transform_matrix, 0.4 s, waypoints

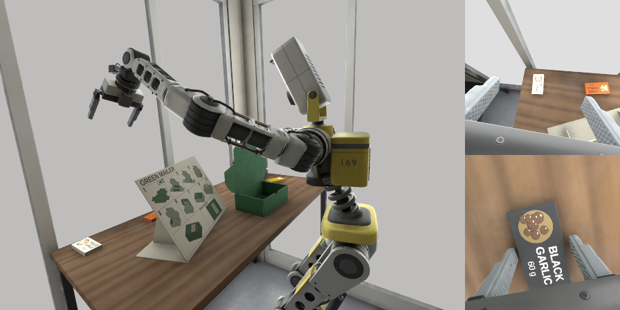R 552 -360 19, 3 12 -99, 98 -17 0, 70. L 610 420 459, 66 8 -75, -19 -95 -26, 110. Base. Camera -96 861 438, 50 -85 -17, -87 -49 -7
right matrix: 0.172 0.985 0.026 0.552 0.977 -0.174 0.123 -0.360 0.125 0.004 -0.992 0.019; gripper: 0.070
left matrix: 0.732 -0.187 0.656 0.610 -0.314 -0.946 0.081 0.420 0.605 -0.265 -0.751 0.459; gripper: 0.110
base: 0.000 0.000 0.000

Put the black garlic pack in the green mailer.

right matrix: 0.173 0.985 0.026 0.552 0.977 -0.175 0.123 -0.360 0.125 0.004 -0.992 0.019; gripper: 0.066
